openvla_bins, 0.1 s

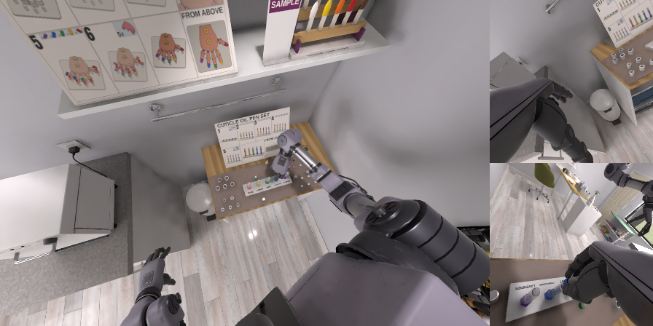R 189 56 873, 0 40 92, -38 85 -37, 10, tips 15 36 124, 22 60 125, 5 61 125, -12 42 56, -28 40 51. L -290 395 625, 0 40 92, 41 84 -36, 96, tips 15 12 123, 26 -105 124, 5 -106 125, -16 -106 122, -40 -102 103. Base. Camera 960, 0 -40 -92

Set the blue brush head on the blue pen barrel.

128 129 130 128 128 128 0 128 128 128 128 128 128 128 128 128 128 128 128 128 128 128 128 128 128 128 128 128 255 128 128 128 128 128 128 128 128 128 128 128 128 128 128 128 128 128 128
